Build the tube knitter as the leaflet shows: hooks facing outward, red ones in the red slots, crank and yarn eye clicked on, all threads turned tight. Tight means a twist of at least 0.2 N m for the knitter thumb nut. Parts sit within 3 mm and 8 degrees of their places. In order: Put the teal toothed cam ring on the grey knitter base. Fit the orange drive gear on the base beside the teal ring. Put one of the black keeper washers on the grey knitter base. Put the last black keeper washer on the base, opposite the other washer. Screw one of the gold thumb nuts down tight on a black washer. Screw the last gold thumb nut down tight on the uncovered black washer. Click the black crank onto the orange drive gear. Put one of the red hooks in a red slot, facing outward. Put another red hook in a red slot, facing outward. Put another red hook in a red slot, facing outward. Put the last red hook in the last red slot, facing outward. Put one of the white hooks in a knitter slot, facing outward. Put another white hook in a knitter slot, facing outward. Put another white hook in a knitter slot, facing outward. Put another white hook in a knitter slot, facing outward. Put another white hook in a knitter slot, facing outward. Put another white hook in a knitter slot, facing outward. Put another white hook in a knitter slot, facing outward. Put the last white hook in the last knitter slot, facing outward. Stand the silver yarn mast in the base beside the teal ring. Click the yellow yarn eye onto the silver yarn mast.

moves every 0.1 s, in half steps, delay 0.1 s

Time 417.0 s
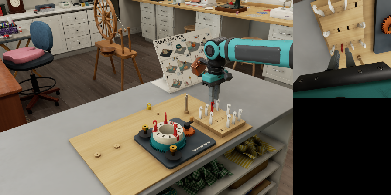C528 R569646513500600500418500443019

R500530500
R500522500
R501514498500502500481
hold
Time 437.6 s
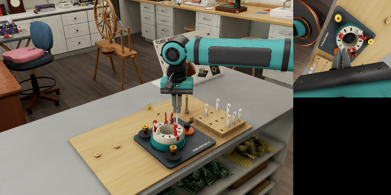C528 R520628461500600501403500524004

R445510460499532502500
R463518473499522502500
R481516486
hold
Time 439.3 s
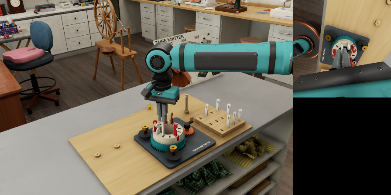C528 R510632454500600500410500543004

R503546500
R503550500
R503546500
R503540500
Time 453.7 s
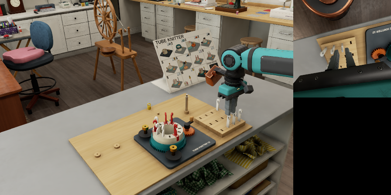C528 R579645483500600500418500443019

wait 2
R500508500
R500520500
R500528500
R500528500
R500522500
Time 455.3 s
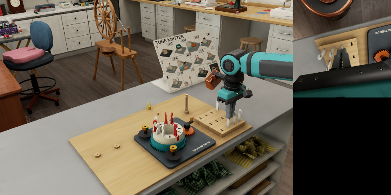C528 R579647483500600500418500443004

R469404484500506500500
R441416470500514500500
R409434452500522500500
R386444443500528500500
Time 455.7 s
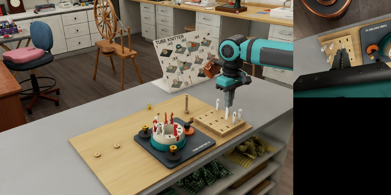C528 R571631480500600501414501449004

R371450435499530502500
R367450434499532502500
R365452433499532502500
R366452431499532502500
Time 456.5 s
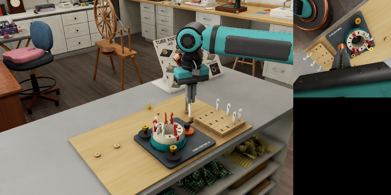C528 R531617460500600501402501480004

R422500459499520502500
R447532472499514502500
R473564485
R490584494
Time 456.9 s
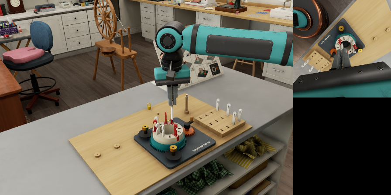C528 R517619453500600500400500491004

R500576497
R503558500
R503530500
hold
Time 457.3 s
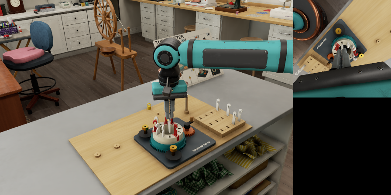C528 R516630453500600500400500492004

hold
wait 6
R504502501
R506510500
R504520498
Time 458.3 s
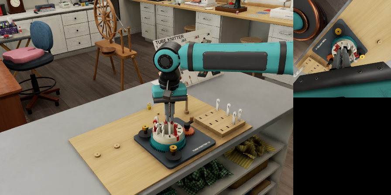C528 R516631453500600500400500492004

R504530498
R503534500
R503536500
R503542500
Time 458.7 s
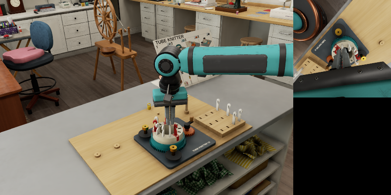C528 R517635453499600500400499492004

R501546498
R501542498
R501534498
R503524500
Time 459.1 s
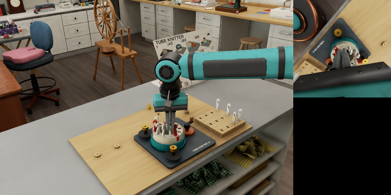C528 R517641453499600500400499492004

hold
R503508500
R503500500
R503498500
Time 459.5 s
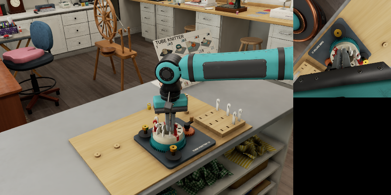C528 R517641453499600500400499492004

hold
hold
R503498500500500500510
R503498500500500500509
hold
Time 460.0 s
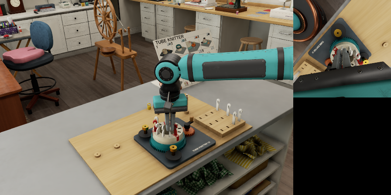C528 R517641453500600500400500492013

hold
R501494498
R501482498
R503468500500498500500
R503456500500494500500
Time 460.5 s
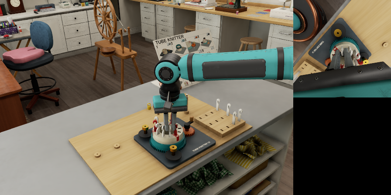C528 R517639453500600500400500492013

R506450502500490500500
R519450509500482500500
R540456519500474500500
R573474535500464500500
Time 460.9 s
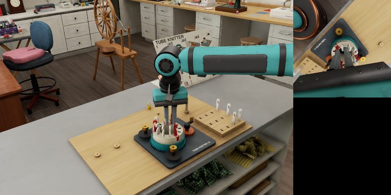C528 R518632454500600500401500485013

R603496550500458500506
R625516561500454500500
R635524567500454500500
R639526568500458500500
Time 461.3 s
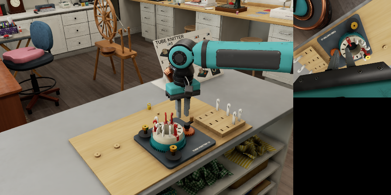C528 R534632462500600499407500462019

R641526570501464498500
R641526570503474500500
R641528570503484500500
R639528568
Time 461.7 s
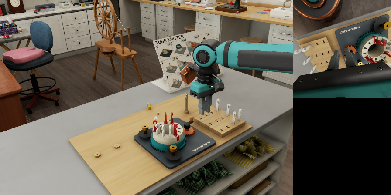C528 R559637475499600499417499444019

R638528567
R626526562
R610524553
R581522538
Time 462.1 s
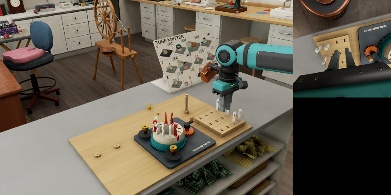C528 R580642485499600499418499443019

R551522523
R526514512
hold
hold
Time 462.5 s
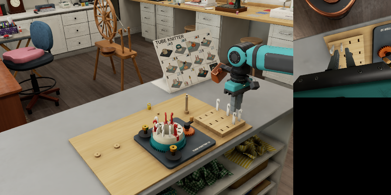C528 R587645488500600500418499443019

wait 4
R500500497
hold
hold
hold
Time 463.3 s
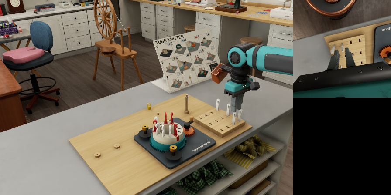C528 R587645488500600500418500443019

R498510499
R498520499
R498530499
R501530498
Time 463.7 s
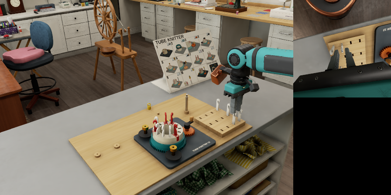C528 R586648488500600500418500443019

R501522498
R501512498500500500481
hold
hold
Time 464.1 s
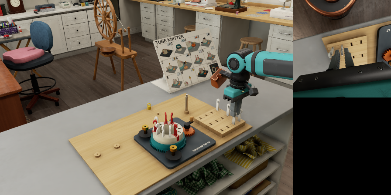C528 R586651488500600500418500443004

R501500498
R501498498
R501484498
R501470498500498500500
R501458498500494500500
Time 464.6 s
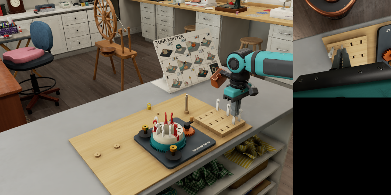C528 R586649488500600500418500443004

R497456497500486500500
R480448496500462500500
R457442492500434500500
R418438484500404500500
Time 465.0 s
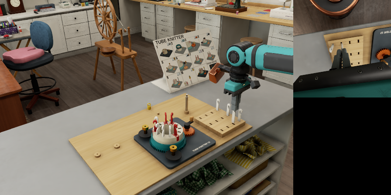C528 R582640488500600500434500425004

R387442478500384500500
R364444474499372502500
R355444472499368502500
R351444470499366502500
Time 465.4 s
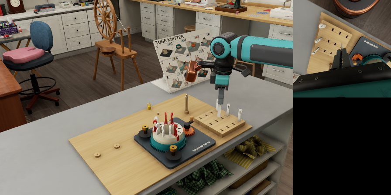C528 R564632485501600501491501400004

R349444472499366502500
R349446472497364500500
R349446472497364500500
R351446470497364500500
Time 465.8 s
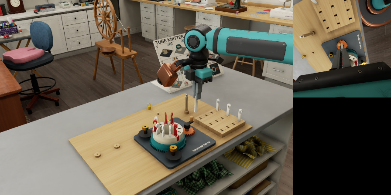C528 R536622480501600500570500429004

R353446470499368502500
R366452474499376502500
R384464478499388502500
R414494483499398502500
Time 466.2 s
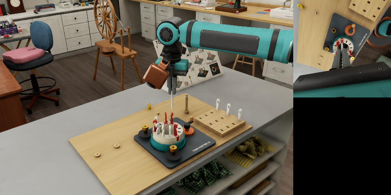C528 R516615476500600500599500483004

R443526490500406500500
R471562493500408500500
R490582496500412500500
R498580499500428500500
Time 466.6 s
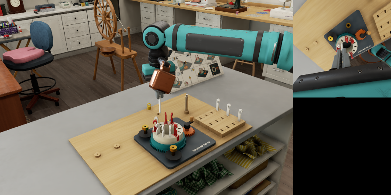C528 R508625475500600500591500542004

R503560500500448500500
R503532500500470500500
hold
R503502500
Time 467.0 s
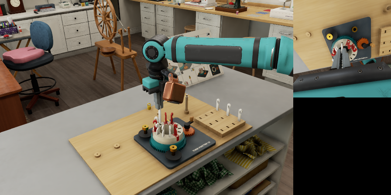C528 R508631475500600500582500557004

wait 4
R504496501
hold
hold
hold
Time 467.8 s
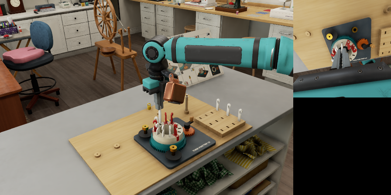C528 R509631475500600500582500557004

hold
R504504498
R503510497499502502500
R503526497
R501538498
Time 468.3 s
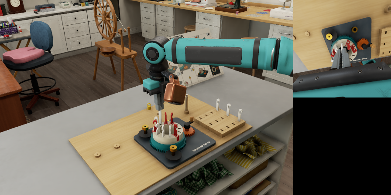C528 R509633475500600500582500557004

R503548500500500500500
R503550500
R503546500
R503538500
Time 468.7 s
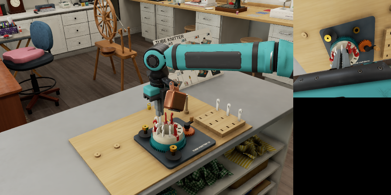C528 R509640475500600500582500557004

R503526500
R503516500
R501508498
R501500498
